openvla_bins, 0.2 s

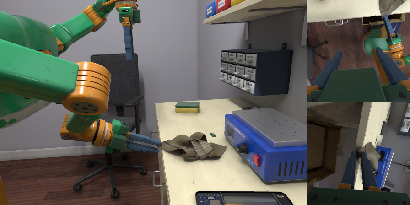R 5 126 586, 89 29 35, 35 -93 -13, 12. L -75 -148 656, 6 96 26, 3 26 -96, 80. Camera 1017, -6 -96 -26

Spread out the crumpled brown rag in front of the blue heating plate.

127 122 126 128 128 128 0 128 128 128 128 128 128 255
